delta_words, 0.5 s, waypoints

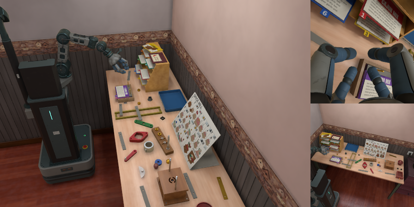R -239 1049 1812, 66 74 -11, -10 -6 -99, 38, tips 0 -29 158, 28 0 157, 0 29 157, -28 0 158. Base. Camera 1184, 1 61 79, 100 -1 0

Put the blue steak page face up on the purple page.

R right 23 down 34 away 68 tipaway 16 cw 8 tipright 19t500500500i501500500m500500500r500500500 B500500500
